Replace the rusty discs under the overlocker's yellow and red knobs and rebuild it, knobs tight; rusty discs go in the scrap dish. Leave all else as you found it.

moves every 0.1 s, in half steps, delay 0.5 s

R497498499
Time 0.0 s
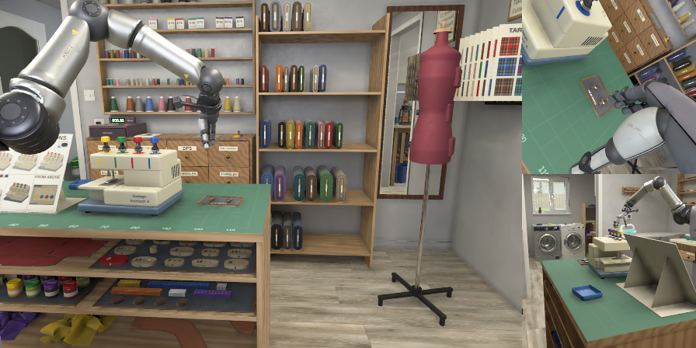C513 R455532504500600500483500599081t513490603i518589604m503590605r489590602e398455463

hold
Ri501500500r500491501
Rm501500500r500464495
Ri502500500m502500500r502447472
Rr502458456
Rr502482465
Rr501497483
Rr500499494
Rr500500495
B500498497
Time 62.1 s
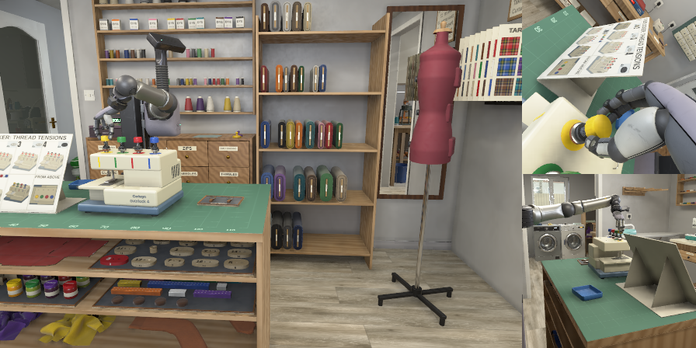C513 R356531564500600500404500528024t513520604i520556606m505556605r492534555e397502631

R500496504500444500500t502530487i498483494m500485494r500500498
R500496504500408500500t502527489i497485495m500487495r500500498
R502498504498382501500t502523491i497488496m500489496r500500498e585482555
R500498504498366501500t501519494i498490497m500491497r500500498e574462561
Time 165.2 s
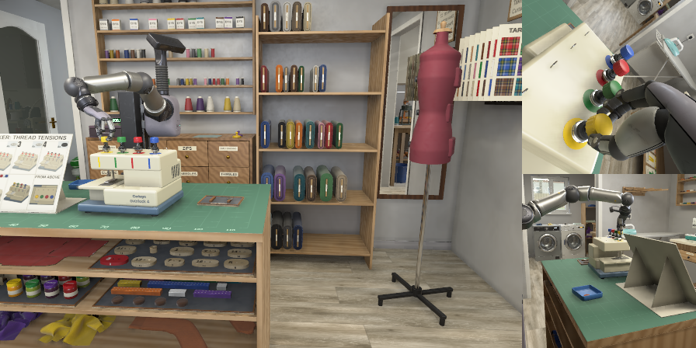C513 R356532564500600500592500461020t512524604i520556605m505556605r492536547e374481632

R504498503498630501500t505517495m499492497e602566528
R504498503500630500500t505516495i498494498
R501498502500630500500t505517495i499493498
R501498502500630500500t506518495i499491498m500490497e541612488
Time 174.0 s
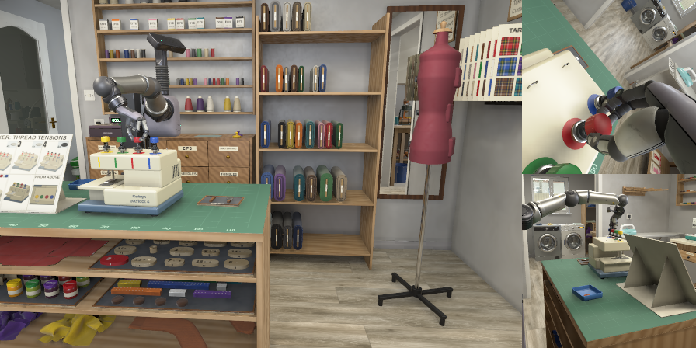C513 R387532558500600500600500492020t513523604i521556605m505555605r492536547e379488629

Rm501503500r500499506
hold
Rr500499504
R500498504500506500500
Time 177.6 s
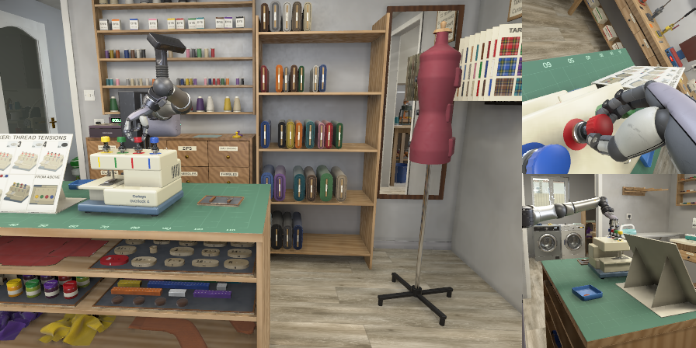C513 R387532558500600500403500475019t513523604i521554605m506555604r492534552e412504640

R499498503498374501500t500506499i499495499
R499498503498374501500e426412475
R499498503497374499500t499505499m500497499
R499498503497372499500t499504499i499496499r500500501e401454448
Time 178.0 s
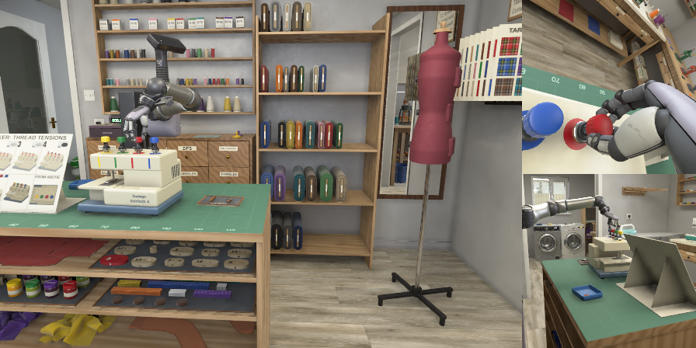C513 R387532558501600501437501423020t513523604i520554606m505555605r492534549e420499649

R499498503499372498500m500498499r500500502
R499498503499372498500t499503499
R499498503499372498500t499505499m500497499r500500502e392528430
R497498504499374498500t499509498i500494498m500496499r500500501
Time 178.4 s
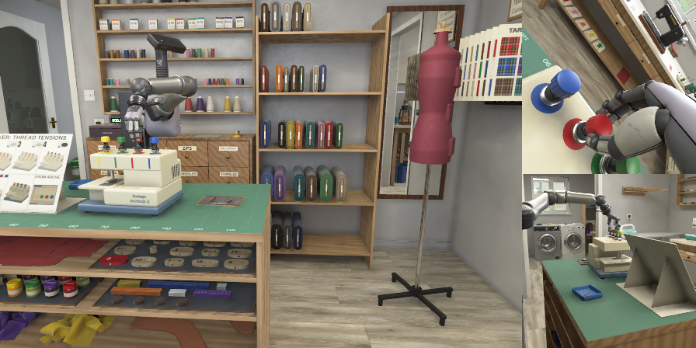C513 R387532558500600501504501400021t514522605i520555606m505555605r492535547e414483649

R497498504499388498500t499512497i499493498m500495499r500500499
R497498504500410500500t499510498i499495499m500496499
R498498505500442500500t500503499i499498499m500499499r500500499
R498498505500470500500t500499500i500501500m500501500r500500501
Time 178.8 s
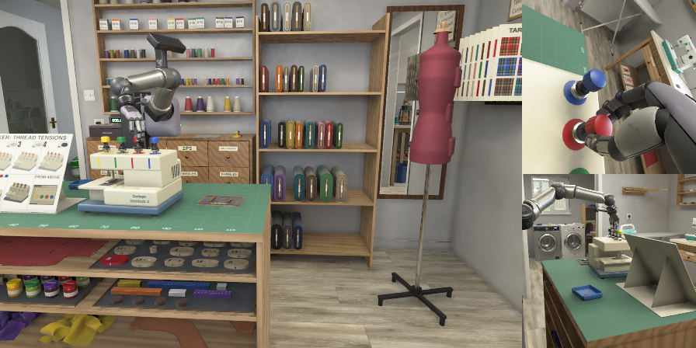C513 R387532558499600500570501429022t513521605i520555606m505555605r492535549e397477641

Rt499497500i500502500m500502500
Rt499496500i500503500m500503500
Rt499495500i500504500m500504500
Rt499495500i500507500m500506500r500499502
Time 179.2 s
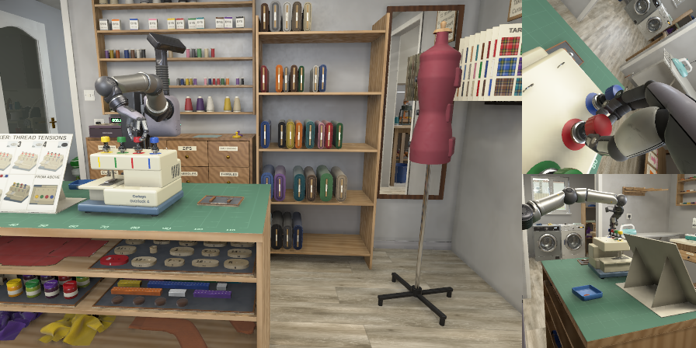C513 R387532558500600500599500486021t514522605i520555606m505555605r492535549e381485631

Rt499497500r500499504
Rr500499504
Ri500500499r500500503
Rr500500502
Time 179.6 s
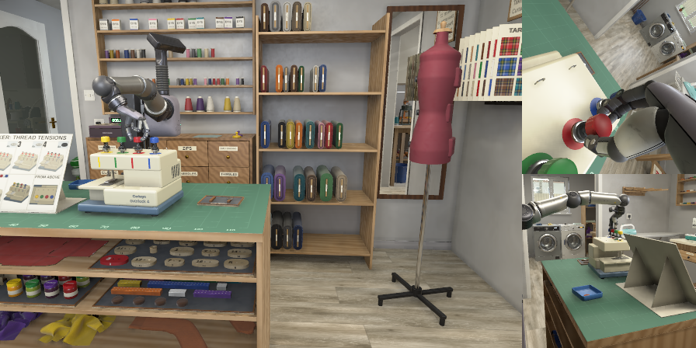C513 R387532558500600499600500499026t514519605i520558606m505557605r492535550e377489629

R501498502500510500500
R501498502500526500500
R502498504500558500500e560454529
R502496504500590500500
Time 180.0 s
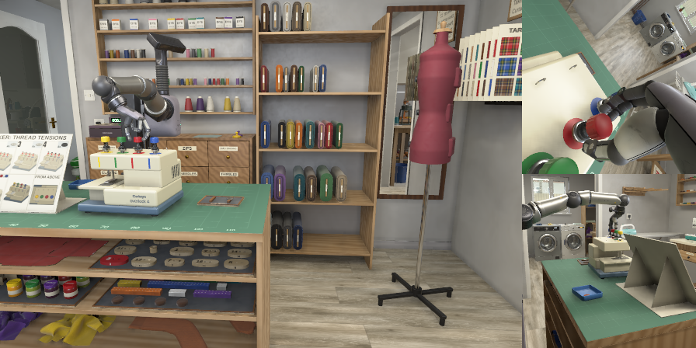C513 R387532558500600500600500499036t513515605i520564606m505563605r492534553e376489628

R503496505500614500500
R501498506500624500500e606458564
R498500505501628502500
R497500504501630502500
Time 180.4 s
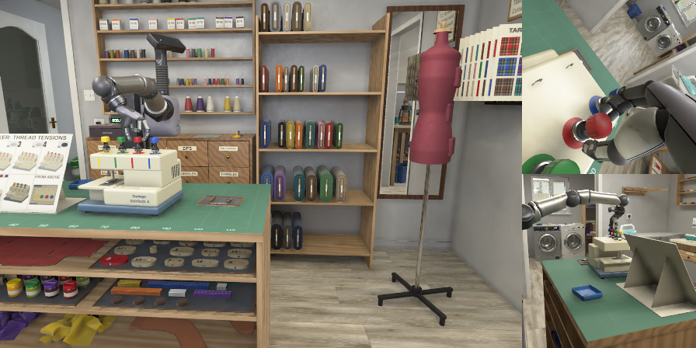C513 R387532558500600500600500491036t513514605i520563605m505563605r492534555e378487629

R499500503500630500500e606530557
R502498504500630500500
R502498504498628501500e591582536
R503498501498628501500
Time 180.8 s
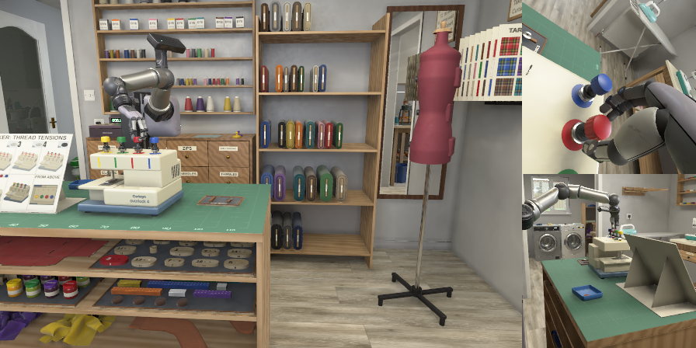C513 R387532558500600500574500433036t513514605i520563605m505563605r492534555e393477638

R500500500498630501500
R500500500497632499500e519600484
R498498501498632501500
R498498501498632501500t500503500i500498500m500497500e458562445
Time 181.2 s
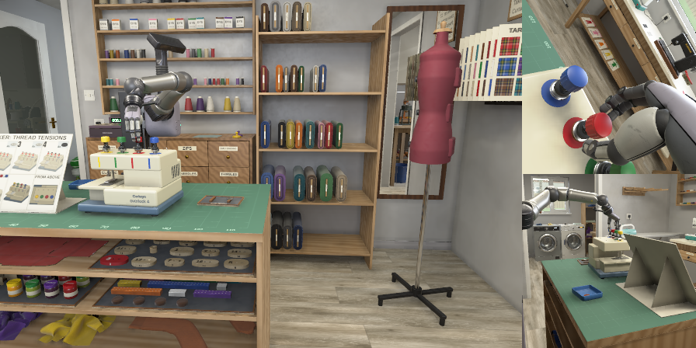C513 R387532559500600501507501400036t513514605i520563605m505563605r492534555e411480648

R496498502498618501500t500505500i500496500m500495500
R497498504498598501500t500505500i500496500m500495500
R496496505498564501500t500505500i500496500m500495500
Rt500505500i500496500m500496500
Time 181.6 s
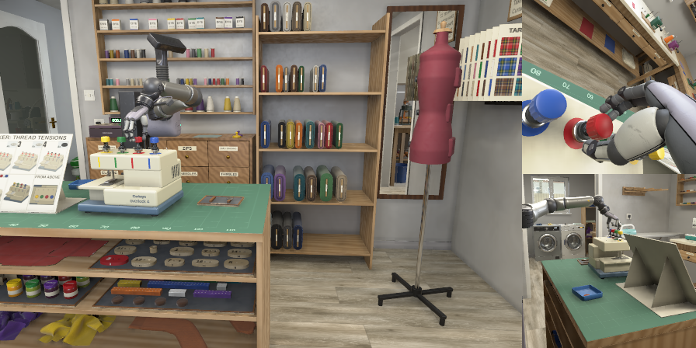C513 R387532559500600501438501422036t513514605i520563605m505563605r492534555e421496650

Rt500504500i500496500
Rt500507498i499498499m500497498
Rt501519494i499494498m500492496r500500498
Rt502526490i498490497m500488495
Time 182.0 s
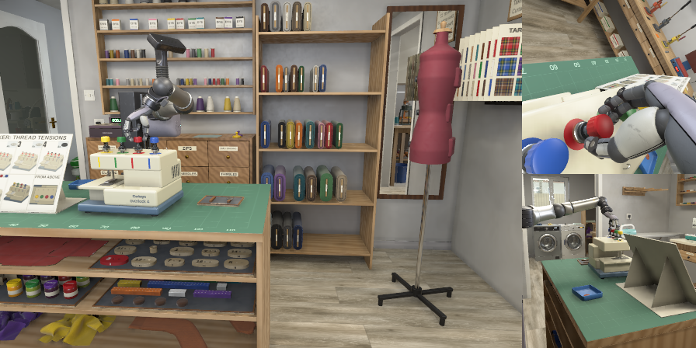C513 R387532558500600500403500476027t513519605i520560605m505558605r492534555e413504641

R499498503500492500500t503527490i499488497m500488495r500500497
R499498503500472500500t504530487i498486496m499486494
R498498501500444500500t505531486i498486495m499485493r500500498e545506535
R498498501500412500500t504528488i498488496m500487494r500500498
R499498503500390500500t503525490i499489496m500489495r500500498e557478558
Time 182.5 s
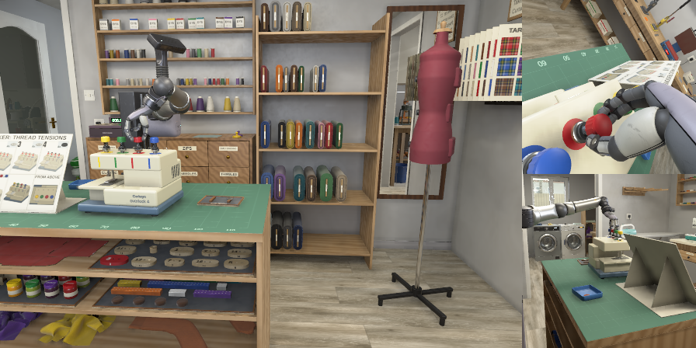C513 R387532558500600500401500484021t512522604i520556604m505555605r492534555e409503638

R499498503498380501500t502521492i500492497m500491496r500500498
R498498501498376501500t502517494i500493498m500493497r500500498e516426539
R498496501498376501500t501515495i499494498r500501498
R498496501498374501500m501493498e458398502
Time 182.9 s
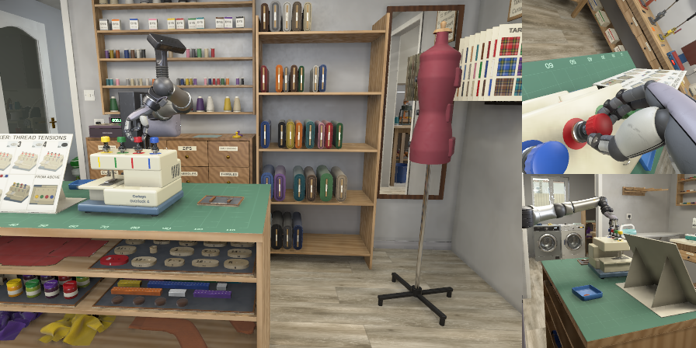C513 R387532558500600500404500471019t513524604i519555605m504554604r492534552e413503641

R499496503498374501500t501518494i499492498m500492497r500501499
R499496503498374501500t502522492i499490497m500490496e416418469
R501496502498372501500t502524491i499489497m500489495r499501499
R501496502498372501500t502526490i499487496m500487495
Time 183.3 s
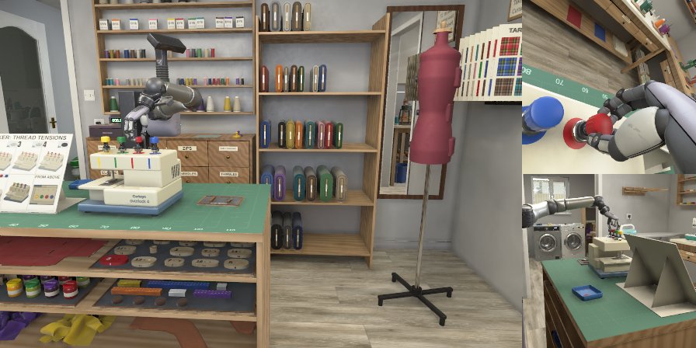C513 R387532559501600501442501418019t513523604i520556604m504554604r492534549e421497650

R501496502497372499500e393490438
R502496504497372499500
R502496504497372499500t502523491i498489497m500489495
R500496504498380501500t502521493i498491498m500490496
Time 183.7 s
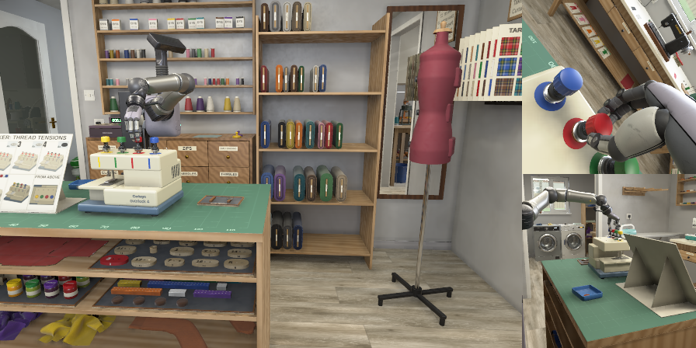C513 R387532559500600501511501401019t513523604i519556604m505555605r492535548e412480649

R500496504500398500500t501519494i499492498m500491497
R500498504500424500500t500512497i499495499m500495498
R501498506500456500500t500502500i500499500m500499500
Rt500499500i500501500m500501500
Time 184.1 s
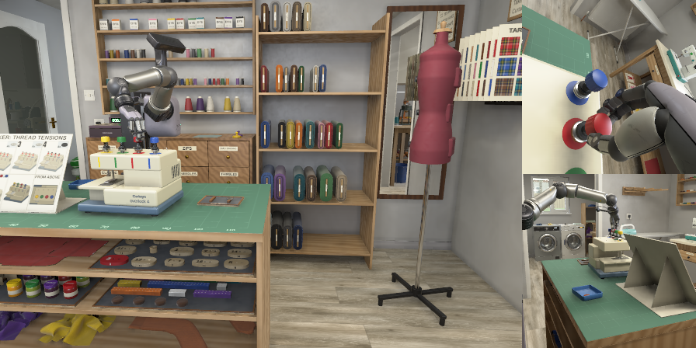C513 R387532558500600501575500434019t513523604i520555604m505554605r491536547e394476639

R500498504500494500500t500498500i500502500m500502500
R500498504t500497499i500503499m500503499
Rt500494500i500506500m500507500r500499501
Ri500506500m500508500r500499504
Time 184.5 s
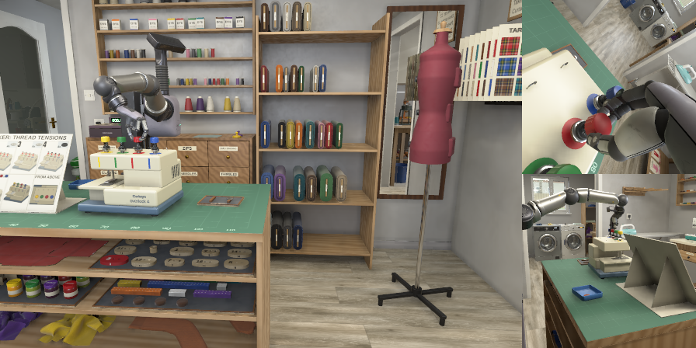C513 R387532558500600500600500491020t513523604i520556605m505554605r491536547e378486630

Ri500503500m500505500
Ri500501500r501499505
Rr501499504
R500498504500504500500r500499504
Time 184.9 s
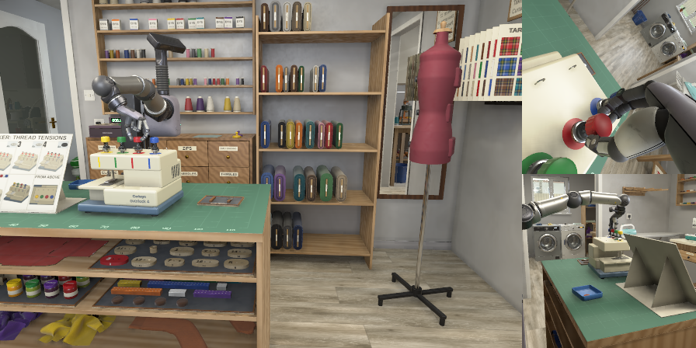C513 R387532558500600500600500500025t513520604i520558605m505557605r491536547e375489628

R500498504500516500500
R502498504500538500500e545464522
R502498504498572501500
R502498504498600501500
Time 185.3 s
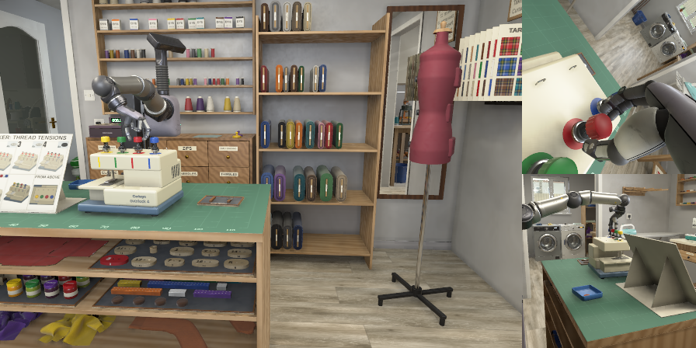C513 R387532558500600500600500499036t513515605i520563605m505564605r491535551e375489628

R500496504500618500500e603444564
R500498504500626500500
R500500504500630500500
R500500504501630502500e611514562
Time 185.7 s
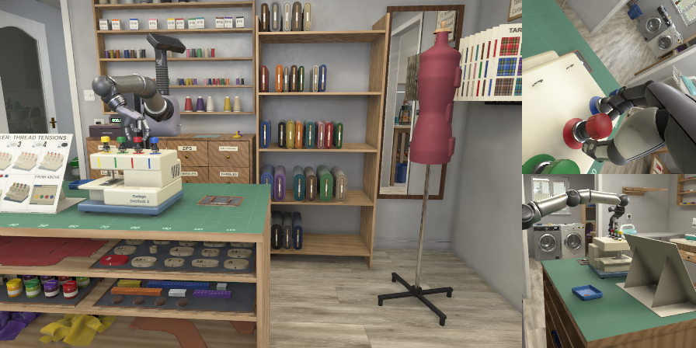C513 R387532558500600501600500491036t513515605i520563605m505564605r491534555e378486630

R500498504501630502500
R499498503500630500500
R501500502498630501500e585590530
R501500502498630501500
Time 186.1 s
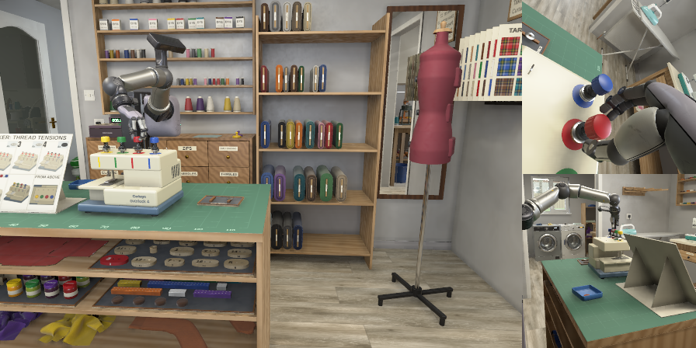C513 R387532558500600500575500434036t513515605i520563605m505564605r491534555e394476639

R503498501498630501500e541612497
R500498500498630501500
R498498501498632501500e477580451
R496498502498626501500t500505500i500496500m500495500
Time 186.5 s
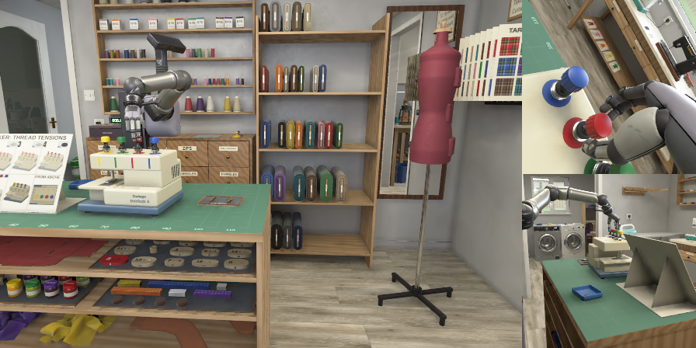C513 R387532559500600501509501400036t513515605i520563605m505564605r491534555e412480649

R496498502498610501500
R497498504498584501500t499505500i500496500m500495500
R497498504498552501500t499504500i500496500m500495500
Rt500504500i500496500m500496500
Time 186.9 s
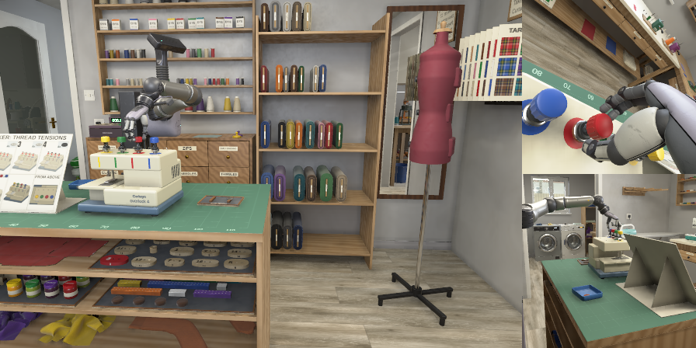C513 R387532559500600501439501421036t513515605i520563605m505564605r491534555e420497649

Rt500504500i500496500
Rt501509498m500497499
Rt502520494i499493498m500492497r500500498
R499498503t503525490i498489496m499489495
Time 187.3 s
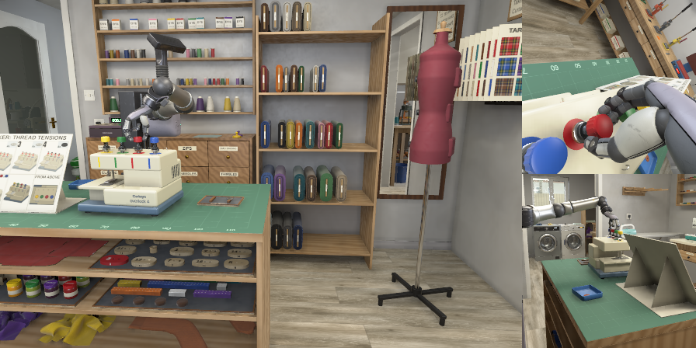C513 R387532558500600501403500474027t513519605i520560605m505559605r491534555e412503640

R499498503499484498500t502522492i498490497r500500497
R499498503500462500500t502523491i498488496m500488495
R499496503500430500500r500500498e554504544
R499496503500402500500t502523492i499488497m500489496r500500498
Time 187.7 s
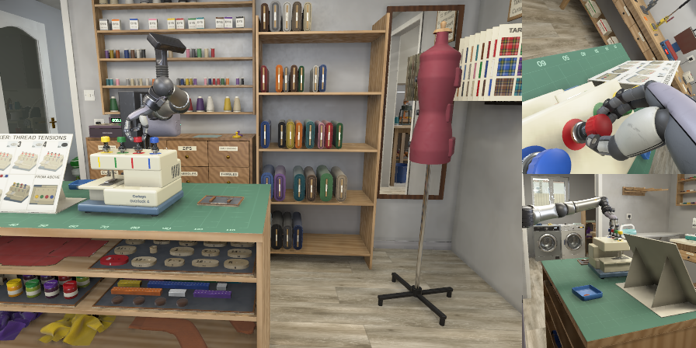C513 R387532558500600500401500485022t513522605i520557605m505556605r491534555e409503638

R499496503498384501500r500500498
R499496503498376501500e530438550
R497496504498376501500t503522492i498490497r500501498
R497496504498374501500t503517494i498492497m501491497r500501498e472400512
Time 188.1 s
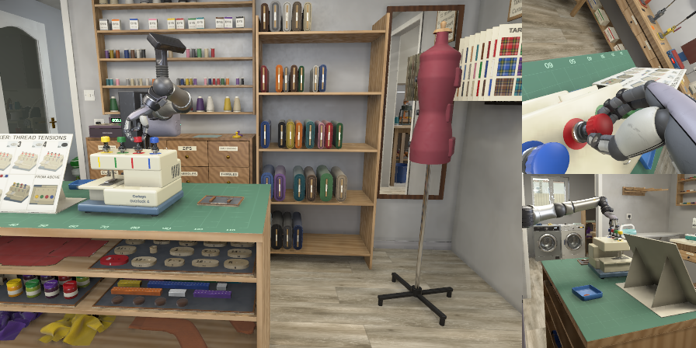C513 R387532558500600500404500472019t512524604i520556605m505555605r491534552e411503640

R497496504498374501500t502514496i499493498m501493498
R499496503498374501500t501513496r500501498
R499496503496374502500e406424463
R499498503498372501500r500501499
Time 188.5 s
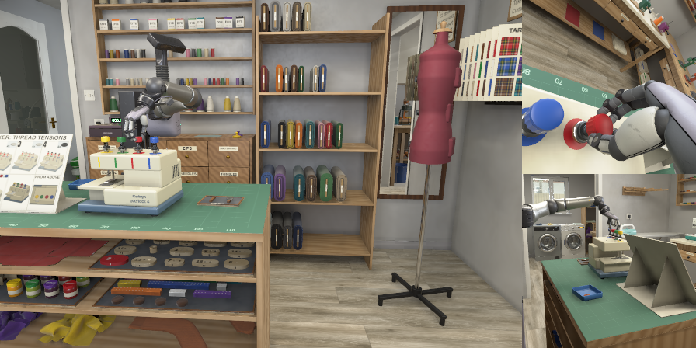C513 R387532558501600501441501419019t512524604i520556605m504556605r491534550e420498649

R499496503498372501500t501515496i498492498m500492497
R499496503498372501500t501518495i498491498m500491497e393504436
R499496503497372499500t501518494i498490497
R499498503497374499500i499491498
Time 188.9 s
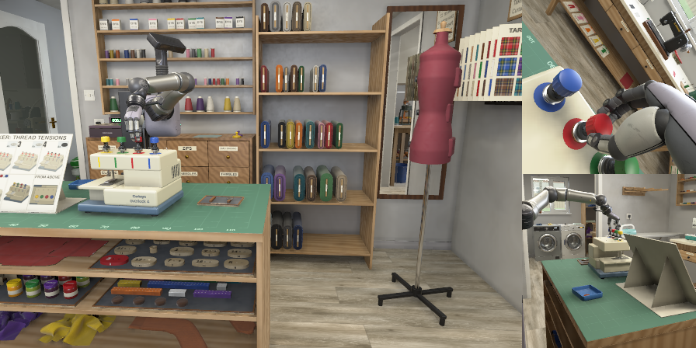C513 R387532559501600501509501400020t513523604i520556605m505556605r491535547e413481650

R499498503499388498500t501516495i499492498m499492497
R500498504500406500500t501514496i499493498m499494497
R500498504500436500500t500506499i499497499m500497499
Rt499500500i500500499m501500500
